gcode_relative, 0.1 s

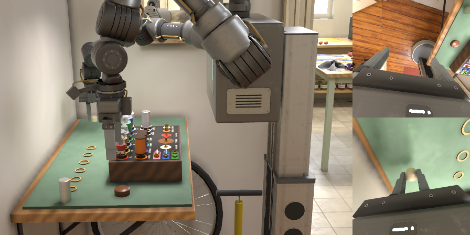R 593 -546 77, 1 0 -100, -100 1 -1, 28. L 388 358 273, 0 0 -100, 0 -100 0, 110. Base. Camera 247 1381 644, 0 -96 -29, -100 1 -2

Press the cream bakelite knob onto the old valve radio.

T1 G91 G1 X-7.0 Y12.2 Z18.9 A0.0 B0.0 C0.0 S18.6
